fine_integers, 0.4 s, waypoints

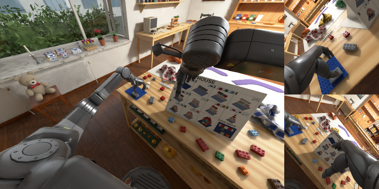R 437 26 331, 0 -1 -100, 100 0 0, 96, tips 15 -12 123, 21 106 124, 4 106 125, -13 107 122, -28 104 102. L 597 301 79, 0 0 -100, -83 56 0, 54, tips 15 -12 124, 24 -81 125, 6 -81 125, -10 -40 63, -22 -39 57. Base. Head 25 42. Camera 94 37 593, 64 31 -70, 42 -91 -2
43656,2557,33127,22202,22197,-83,9600,1493,-1202,12307,2112,10564,12424,394,10632,12533,-1255,10667,12163,-2815,10435,10223,59681,30089,7851,-14670,27765,-56,5379,1492,-1188,12433,2387,-8075,12547,628,-8059,12539,-984,-3960,6325,-2161,-3887,5655,0,0,0,4309,7327

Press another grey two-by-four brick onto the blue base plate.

43623,2569,33118,22198,22195,-75,9600,1492,-1200,12307,2112,10562,12425,393,10631,12533,-1256,10666,12164,-2816,10434,10224,59563,24034,8296,-7971,30389,-62,5450,1479,-1197,12437,2385,-8103,12548,624,-8070,12546,-984,-3960,6525,-2061,-3887,5855,-5,-3,3,4309,7327
